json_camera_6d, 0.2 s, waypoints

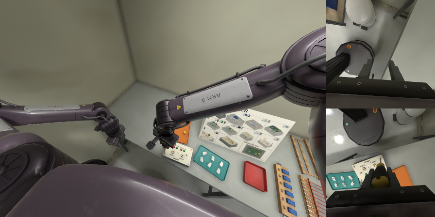R 10 181 556, -1 64 76, -80 -47 38, 33. L -259 205 675, 0 64 77, 23 -75 62, 42. Base. Head 20 50. Camera 755, 0 -64 -77
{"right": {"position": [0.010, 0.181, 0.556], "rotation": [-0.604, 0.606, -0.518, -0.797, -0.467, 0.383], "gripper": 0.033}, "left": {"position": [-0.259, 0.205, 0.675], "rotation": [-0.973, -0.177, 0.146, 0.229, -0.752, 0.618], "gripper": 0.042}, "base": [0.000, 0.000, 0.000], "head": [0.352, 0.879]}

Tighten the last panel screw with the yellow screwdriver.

{"right": {"position": [0.010, 0.181, 0.556], "rotation": [-0.194, 0.748, -0.635, -0.981, -0.150, 0.123], "gripper": 0.000}, "left": {"position": [-0.260, 0.206, 0.675], "rotation": [-0.974, -0.171, 0.151, 0.228, -0.752, 0.619], "gripper": 0.042}, "base": [0.000, 0.000, 0.000], "head": [0.351, 0.879]}
